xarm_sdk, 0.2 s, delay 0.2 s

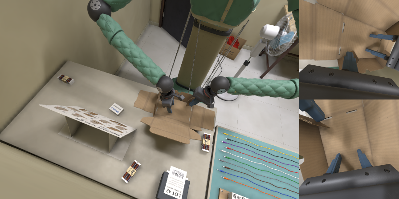R 604 -8 817, -6 32 -94, 99 17 0, 50. L 543 92 850, 20 -38 -90, 12 -91 41, 0. Base. Camera 1102 49 1641, -50 -20 -84, -45 89 5
right.set_servo_cartesian([603.6, -8.4, 817.2, -179.9, -19.1, 99.5])
right.set_gripper_position(385)
left.set_servo_cartesian([542.8, 92.4, 849.7, 155.7, -8.0, 11.0])
left.set_gripper_position(0)
base.move(0.0, 0.0, 0.0)

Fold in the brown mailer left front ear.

right.set_servo_cartesian([603.7, -8.8, 808.8, -179.9, -19.0, 99.4])
right.set_gripper_position(386)
left.set_servo_cartesian([535.9, 73.7, 845.3, 156.1, -5.0, 10.4])
